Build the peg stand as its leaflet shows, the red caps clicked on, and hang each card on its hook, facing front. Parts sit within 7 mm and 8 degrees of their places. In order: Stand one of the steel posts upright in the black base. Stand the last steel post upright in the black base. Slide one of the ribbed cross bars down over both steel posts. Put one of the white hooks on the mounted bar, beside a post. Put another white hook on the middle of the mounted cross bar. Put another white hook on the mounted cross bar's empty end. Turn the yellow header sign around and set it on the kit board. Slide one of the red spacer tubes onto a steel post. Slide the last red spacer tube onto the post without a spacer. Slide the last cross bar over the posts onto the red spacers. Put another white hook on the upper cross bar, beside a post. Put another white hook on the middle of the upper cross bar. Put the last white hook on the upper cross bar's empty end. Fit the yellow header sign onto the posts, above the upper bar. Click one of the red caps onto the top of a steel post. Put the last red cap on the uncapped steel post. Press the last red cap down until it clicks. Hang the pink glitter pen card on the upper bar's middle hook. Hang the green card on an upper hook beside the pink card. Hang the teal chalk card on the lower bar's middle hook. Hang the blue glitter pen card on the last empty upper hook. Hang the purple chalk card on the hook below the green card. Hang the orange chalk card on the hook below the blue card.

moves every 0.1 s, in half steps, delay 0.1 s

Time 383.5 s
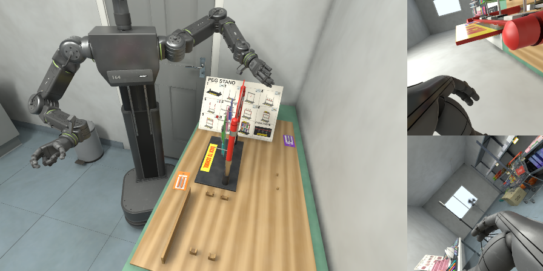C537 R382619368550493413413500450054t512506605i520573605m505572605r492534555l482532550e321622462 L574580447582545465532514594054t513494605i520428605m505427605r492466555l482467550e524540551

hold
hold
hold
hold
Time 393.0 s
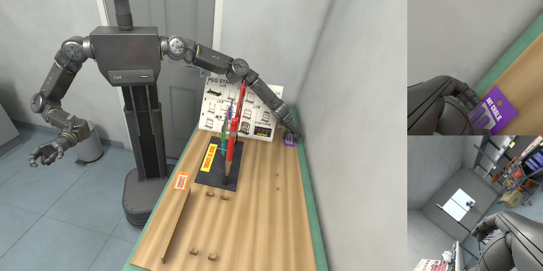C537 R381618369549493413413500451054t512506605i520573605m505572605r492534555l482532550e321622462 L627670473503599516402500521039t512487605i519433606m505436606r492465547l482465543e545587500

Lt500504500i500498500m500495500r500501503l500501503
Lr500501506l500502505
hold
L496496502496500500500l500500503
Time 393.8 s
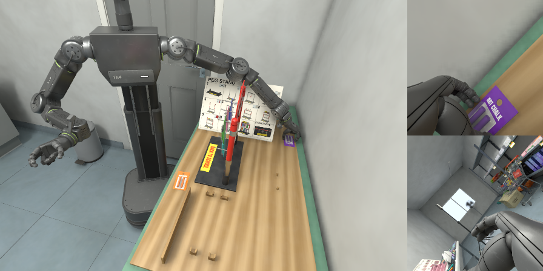C537 R381618369549493413413500451054t512506605i520573605m505572605r492534555l482532550e321622462 L626670474502599511402500522047t512490605i519431606m505431606r492466554l482467549e545586502

L496498502496502500500l500500501
hold
hold
hold
Lt500497500i501502500m500503500
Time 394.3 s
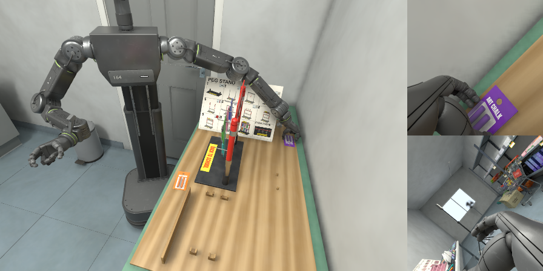C537 R381618369549493413413500451054t512506605i520573605m505572605r492534555l482532550e321622462 L626670474502600509403500522046t512490605i519431606m505431606r492466555l482467550e545586502

Lt500495500i501504500m500505500
Li500504500m500505500
Lt500496500i500506500m500505500
Lt500496500i500506500m500505500
Lt500496500i500507500m500503500
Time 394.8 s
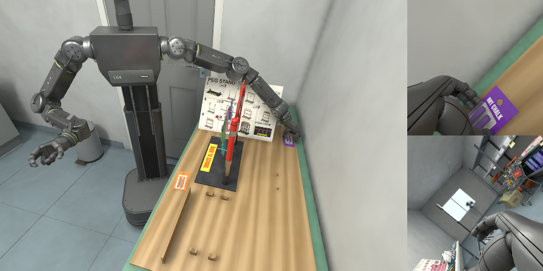C537 R381618369549493413413500451054t512506605i520573605m505572605r492534555l482532550e321622462 L626670474502600509403500522036t512485605i520436606m505437606r492466555l482467550e545586502

Lt500495499i500503499m500502499
Lt501485497i499507498m500506498r500500498l500500499
Lt502476493i498511497m500511496l500500498
Lt503474493i498513497m500512496r500500497l501500498
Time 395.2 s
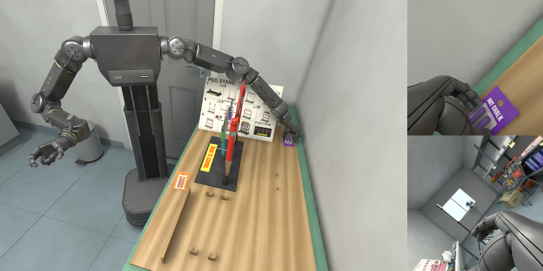C537 R381618369549493413413500451054t512506605i520573605m505572605r492534555l482532550e321622462 L626670474502600509403500522034t512485605i520438605m505438605r492466555l482467550e545586502

Lt503474493i499514497m500513496l501500498
Lr500500498l501500498
L498496502r500500498l500500498
Lr500500498l500500498
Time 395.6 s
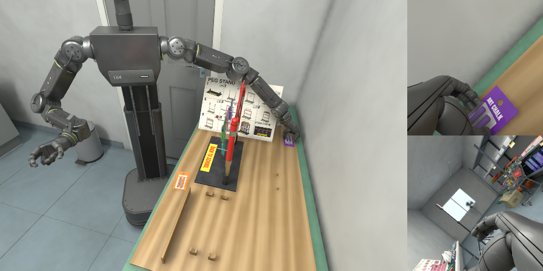C537 R381618369549493413413500451054t512506605i520573605m505572605r492534555l482532550e321622462 L626670474502600509403500522032t512483604i521439605m505439605r492466552l483467547e545586502

hold
Lt503474492r499500498l500500498
hold
L498490500
L498474500r500499498l500499499
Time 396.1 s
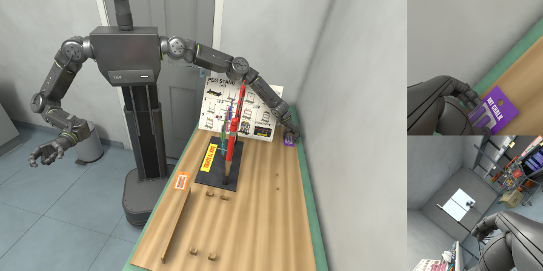C537 R381618369549493413413500451054t512506605i520573605m505572605r492534555l482532550e321622462 L626670474502600509403500522032t513483604i521439605m506439605r491466549l482467544e545585502

L496452500496500500500
L496428502494500500500
L494406500488502501500
L492390495486502501500
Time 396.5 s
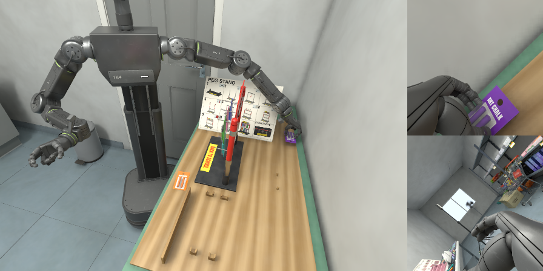C537 R381618369549493413413500451054t512506605i520573605m505572605r492534555l482532550e321622462 L626662473502600507403501522032t513483604i521439606m506439605r492465548l482466543e547579505

L487380489482504501500
L483374481478504502500
L476372476474506502500
L471370468470506504500
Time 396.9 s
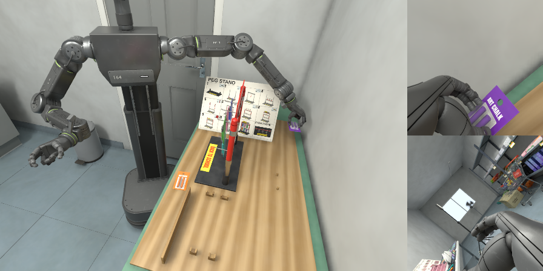C537 R381618369549493413413500451054t512506605i520573605m505572605r492534555l482532550e321622462 L625642471502600497403503524032t513483604i521439606m506439605r492465548l482466543e548561512

L465372461466506505500
L458376453464506505500
L452382446460506505500
L445388440458508507500
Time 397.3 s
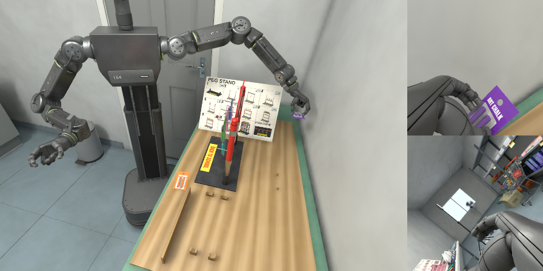C537 R381618369549493413413500451054t512506605i520573605m505572605r492534555l482532550e321622462 L618618462500597475404507527032t513483604i521439605m506439605r492465548l482466543e543543519

L439398434456508507500
L431406431453508510500
L424418428453508510500
L418428426451508512500
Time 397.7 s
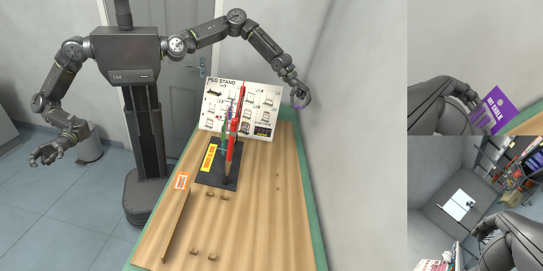C537 R381618369549493413413500451054t512506605i520573605m505572605r492534555l482532550e322622462 L608602449494587451405510529032t513483604i521439605m506439605r492465548l482466543e539537526

L412442424451506512500
L408454425453504514500
L408468429457504513500
L415480438461502513500
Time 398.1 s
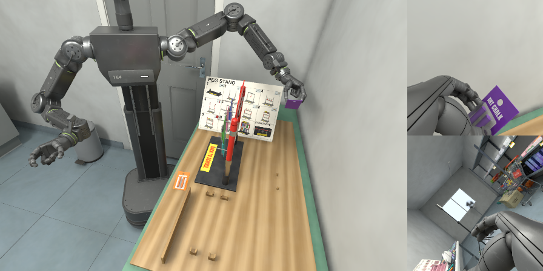C537 R381618369549493413413500451054t512506605i520573605m505572605r492534555l482532550e322622462 L593594436487571430405511528032t513483604i521439605m506439605r492465548l482466543e536531525

L428490449469502510500
L443496464475500508500
L462498477484500505500
L479498490
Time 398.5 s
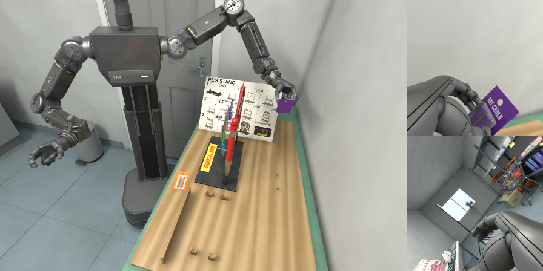C537 R381618368549493413413500451054t512506605i520573605m505572605r492534555l482532550e322622462 L583592428484558420404510527032t513483604i521439605m506439605r492465548l482466543e536526520

hold
hold
L496498502
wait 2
Lt504474492r500499499l500499499 B501497504
